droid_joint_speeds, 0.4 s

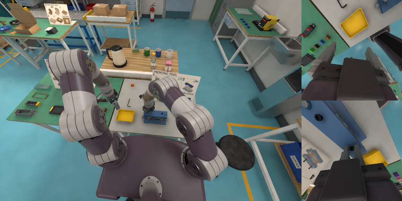R joints -36 48 31 76 -1 25 157, 404 63 126, 0 0 -100, -86 50 0, 19. L joints 21 16 32 104 0 28 -66, 380 311 262, -1 -1 -100, -70 -71 1, 94. Torso joints 855. Base. Camera 12 9 917, 54 5 -84, 10 -99 0

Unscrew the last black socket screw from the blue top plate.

[0.00, 0.02, -0.01, -0.01, 0.01, 0.01, 0.10, 0.80, 0.00, 0.00, 0.00, 0.00, 0.00, 0.00, 0.00, 0.00, 0.000, 0.000, 0.000, 0.000]
